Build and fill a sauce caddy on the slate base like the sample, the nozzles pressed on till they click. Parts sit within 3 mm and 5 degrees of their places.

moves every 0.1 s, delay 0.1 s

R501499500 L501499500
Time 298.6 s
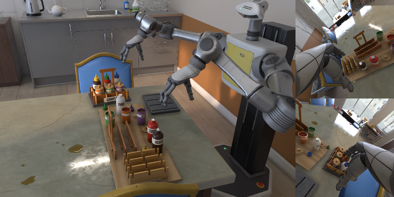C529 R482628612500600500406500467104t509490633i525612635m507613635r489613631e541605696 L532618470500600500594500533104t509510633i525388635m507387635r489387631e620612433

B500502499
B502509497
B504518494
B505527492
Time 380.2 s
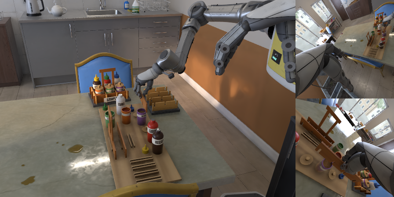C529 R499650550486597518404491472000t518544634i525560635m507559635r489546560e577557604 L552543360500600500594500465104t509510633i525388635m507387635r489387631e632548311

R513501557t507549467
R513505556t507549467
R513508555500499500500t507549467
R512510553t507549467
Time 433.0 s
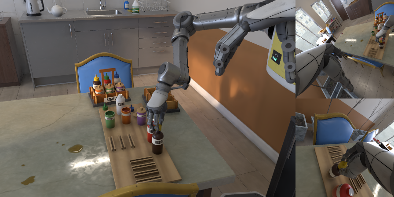C529 R515653475502600496443498418021t515531634i527569635m506568635r489546560e552568575 L552543360500600500594500465104t509510633i525388635m507387635r489387631e632548311

R501505500t502524492
R501505500t502525492i497485495
R501504501t502525492
R501505501t502527491i498484495m500489496
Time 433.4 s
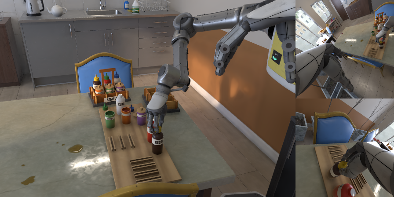C529 R515655475502600496443498418021t515531634i526569635m506568635r489546560e552569575 L552543359500600500594500465104t509510633i525388635m507387635r489387631e632548311

R501507501t502530489i497483494m500488495
R501508501t503533487i497481493m500486494
R501508501t503535486i497480493
R501509501t503535486
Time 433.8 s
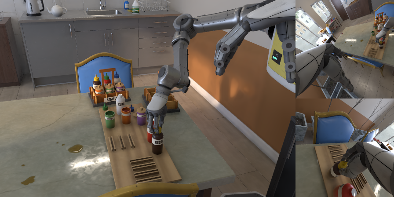C529 R515657475502600496443498418021t515531634i527568635m507567635r489546560e552571575 L552543360500600500594500465104t509510633i525388635m507387635r489387631e632548311

R502510501t503535486i496481493
R502512502t503535486
R502512501t504535486i495482494m499485494
Rt504535486
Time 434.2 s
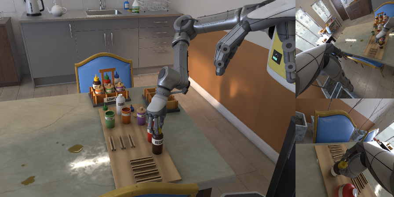C529 R514658475502600496443497418020t515531634i526568635m507567634r489546560e552572575 L552543360500600500594500465104t509510633i525388635m507387635r489387631e632548312

Rt504535486
Rt504535486
Rt504535486m499485494
R502508502t503527490i498486495m499489495
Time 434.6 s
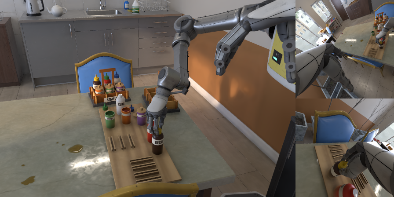C529 R515658475502600496443497418020t515531634i526568635m507567634r489546560e552572574 L553543359500600500594500465104t509510633i525388635m507387635r489387631e632548311

R502504502t501510498i499495499m500496499
R501500502t500499500i500501500m501500500
R501498502m501501500
R502497502i500501500m500501500
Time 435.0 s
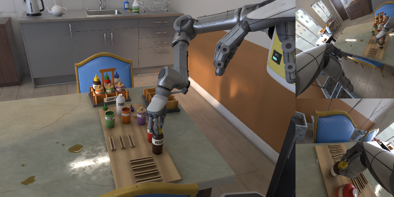C529 R514658475502600496443498418024t515528634i526570636m507568634r489546560e552572575 L552544359500600500594500465104t509510633i525388635m507387635r489387631e632548311

R502492501t500500499i500501500m500501500
R501486500500500501500t500498500i500503500m500503500
R500476501t499496500i499506500m500507500r500499503
R499470504500501500500r500499506e496474504
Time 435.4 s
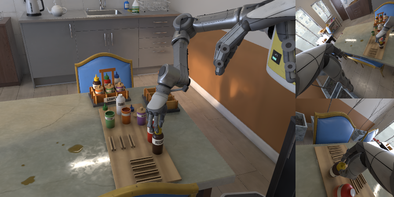C529 R514651475501600496443498418032t514526634i525575636m507574635r489545562e552568576 L552543359500600500594500465104t509510633i525388635m507387635r489387631e633548311

R496472512500504500500t500499500i500503500r500499506e500475509
R494479521500507500500m500501501r500499506e505480514
R490488533500510500500i500499500r500499505e512489521
R486496543501514500500r500499504
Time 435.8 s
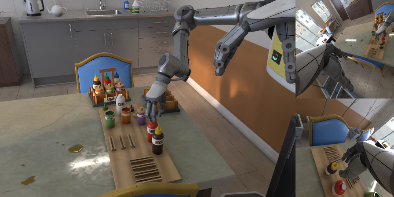C529 R512643483501600496435498424035t514525634i526576636m507576635r489544569e555560582 L552543359500600500594500465104t509510633i525388635m507387635r489387631e632548311

R484502550501517500500
R483506552501517500500
R483510553501517500500
R482512552501518501500e519505519
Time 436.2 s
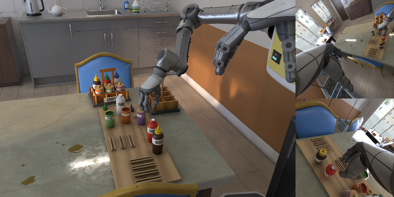C529 R505646504501600497419499441034t514526634i525575636m507576636r489544571e564561593 L552543360500600500594500465104t509510633i525388635m507387635r489387631e633548311

R482514553502518501500
R482514552502518500500
R483514552501518500500
R483514552501517500500
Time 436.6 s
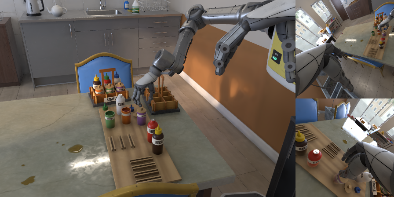C529 R498652526500600499406500465034t514526634i525575636m507576636r489544571e572563599 L552543360500600500594500465104t509510633i525388635m507387635r489387631e632548311

R484518550501516500500e509508506
R484524546501516501500e506513502
R487533539501514501500
R490537530501510500500
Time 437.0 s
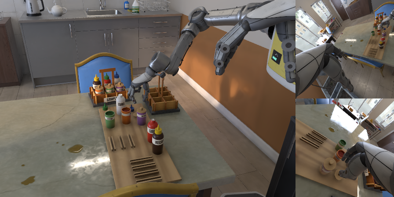C529 R492662546500600500401500486034t514526634i525575636m507576636r489544571e576568601 L552543360500600500594500465104t509510633i525388635m507387635r489387631e632548311

R495535518501506500500
R498529507
R501522501501501501500
R501515500
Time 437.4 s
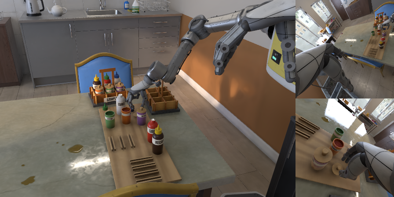C529 R491675551501600501400501492034t514526634i525575636m507576636r489544571e576577598 L552543360500600500594500465104t509510633i525388635m507387635r489387631e632548311

R501507499
hold
hold
hold
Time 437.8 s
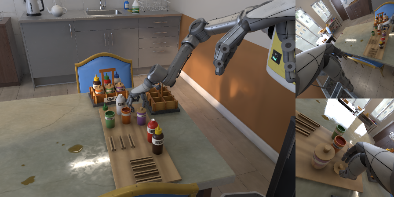C529 R491677551500600501400500492034t514526634i525575636m507576636r489544571e577579598 L552543360500600500594500465104t509510633i525388635m507387635r489387631e632548311

hold
hold
hold
hold
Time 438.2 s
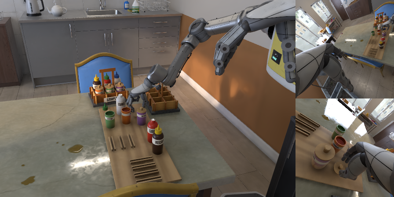C529 R491677551500600501400500492034t514526634i525575636m507576636r489544571e577579598 L552543360500600500594500465104t509510633i525388635m507387635r489387631e632548311

R501505500t501503500i500495500m500496500
R501511500t501505500i500494500m500494500
R501512500499500500500m500494500
R501508500t501504500
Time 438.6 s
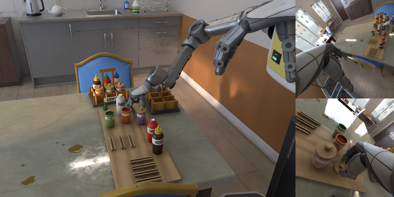C529 R490681551500600500400500492024t515530634i525570636m507570636r489544571e577582596 L552543360500600500594500465104t509510633i525388635m507387635r489387631e632548311

R501504501t501510498i500494498m499495498r500500499
Rt500499500i500499500m500500499r500499500
Rt500499500i500501500m500501500r500500501
Rr500500501
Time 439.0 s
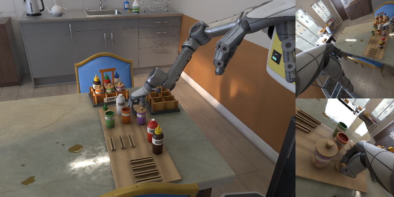C529 R491681551500600500400500492020t516532634i525568635m507569635r489543571e577583596 L552543360500600500594500465104t509510633i525388635m507387635r489387631e632548311

R501499500i500498500m500500501
Rt501503500i500495500m500496500
Rm500495500
Rt501503501i500495500m500495500
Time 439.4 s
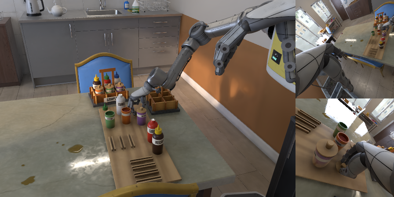C529 R491681551500600500400500492014t516535634i525564635m507565635r489543572e577583596 L552543360500600500594500465104t509510633i525388635m507387635r489387631e632548311

Rt500503501i500495500m500495500
Rt501503500i500495500m500495500
Rt501505500i500494500m500495500
Rt500504499i500498499m500499499
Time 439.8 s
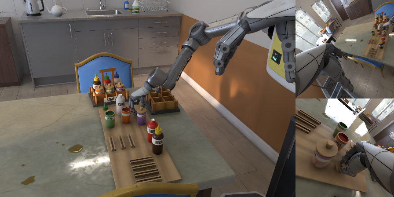C529 R491681551500600500400500492009t516536635i526560636m507561636r489543572e577583596 L552543360500600500594500465104t509510633i525388635m507387635r489387631e632548311

Rt501509497i499497498m500498498r500500498
Rt501514495i498495497m499495497r500500497
R501498500t501514495r500500497
R501492500t501512496i499493497m500494497r500500497
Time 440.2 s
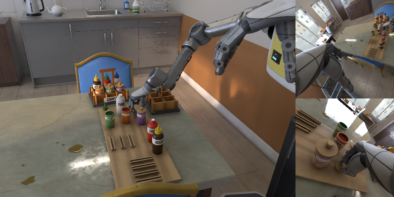C529 R491681551500600500400500492007t517538634i525561635m506561635r489543569e577583596 L552543360500600500594500465104t509510633i525388635m507387635r489387631e632548311

R500484500t501512496r500500497
R499473498t501511497r500500497e493478504
R497464496500501500500t501512497i498493498r500500497
R493455491500502500500t501512497r500501497
